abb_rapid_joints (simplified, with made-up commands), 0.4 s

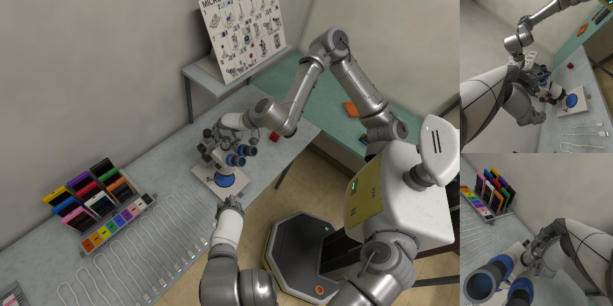R joints 119 44 -96 112 77 -75 101, 642 3 313, 6 -2 -100, 99 -10 6, 40, tips 14 21 134, 26 78 135, 7 78 135, -11 46 63. L joints 37 61 12 117 117 -81 -39, 547 278 340, 37 -40 -84, 6 91 -41, 48, tips 13 -19 134, 25 -83 135, 7 -83 135, -11 -44 71. Torso joints 680. Base. Camera 501 491 995, 13 -54 -83, -94 -34 7
T_ROB_R: MoveAbsJ [119.4,44.3,-95.6,112.3,76.8,-75.3,101.3], v10, fine, tool0;
T_ROB_R: g_MoveTo 40.4;
T_ROB_R: Set_thumb [13.8,21.4,134.1];
T_ROB_R: Set_index [25.7,77.9,135.4];
T_ROB_R: Set_middle [6.7,78.2,135.5];
T_ROB_R: Set_ring [-10.6,46.0,62.9];
T_ROB_L: MoveAbsJ [37.2,61.4,12.4,117.2,116.8,-81.0,-39.4], v10, fine, tool0;
T_ROB_L: g_MoveTo 47.6;
T_ROB_L: Set_thumb [13.4,-19.0,133.8];
T_ROB_L: Set_index [25.2,-83.0,135.0];
T_ROB_L: Set_middle [6.9,-82.6,135.2];
T_ROB_L: Set_ring [-10.6,-43.6,71.2];
Set_torso [679.9];
Set_base [0.0,0.0,0.0];

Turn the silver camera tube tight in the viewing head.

T_ROB_R: MoveAbsJ [111.8,53.3,-89.2,111.0,86.8,-49.8,45.1], v100, fine, tool0;
T_ROB_R: g_MoveTo 41.0;
T_ROB_R: Set_thumb [14.2,21.9,134.0];
T_ROB_R: Set_index [25.8,78.9,135.4];
T_ROB_R: Set_middle [6.6,79.4,135.5];
T_ROB_R: Set_ring [-10.6,43.4,70.7];
T_ROB_L: MoveAbsJ [37.2,61.5,12.4,117.1,116.9,-81.1,-39.5], v10, fine, tool0;
T_ROB_L: g_MoveTo 47.4;
T_ROB_L: Set_thumb [13.1,-18.3,133.8];
T_ROB_L: Set_middle [6.9,-81.8,135.1];
T_ROB_L: Set_ring [-10.5,-43.6,71.3];
